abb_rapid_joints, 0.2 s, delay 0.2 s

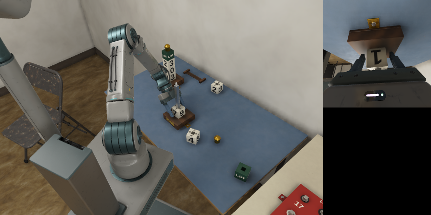R joints -30 56 -18 101 -18 52 145, 491 16 54, -27 -57 -78, 91 -42 0, 72. Torso joints 572. Base. Camera -316 -431 985, 60 40 -69, 47 -88 -10
MoveAbsJ [-29.6,56.4,-17.7,101.1,-17.5,52.2,145.0], vmax, fine, tool0;
g_MoveTo 72.4;
Set_torso [572.1];
Set_base [0.0,0.0,0.0];

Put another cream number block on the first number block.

MoveAbsJ [-31.9,52.6,-17.4,98.4,-16.5,59.0,144.1], vmax, fine, tool0;
g_MoveTo 79.0;
